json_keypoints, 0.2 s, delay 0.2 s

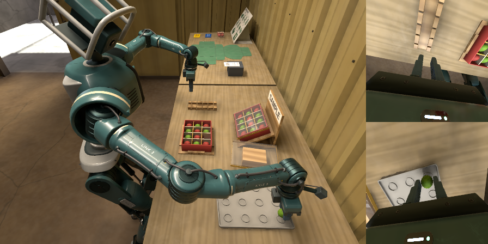R 596 -446 55, 16 -4 -99, -26 -97 0, 32. L 419 297 140, -1 -1 -100, -24 -97 1, 20. Base. Camera 224 -758 746, 10 78 -62, 99 -16 -4
{"right": {"points": [577.3, -441.3, 173.7, 602.9, -421.5, 55.4, 589.8, -471.3, 55.4]}, "left": {"points": [420.0, 297.6, 260.0, 414.3, 277.6, 140.2, 424.0, 316.2, 139.8]}, "base": [0.0, 0.0, 0.000]}

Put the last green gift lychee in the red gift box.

{"right": {"points": [556.1, -384.9, 228.3, 581.5, -366.0, 109.9, 568.9, -413.9, 110.0]}, "left": {"points": [420.0, 297.8, 259.9, 414.4, 277.7, 140.0, 424.1, 316.3, 139.7]}, "base": [-0.1, 0.2, 0.000]}
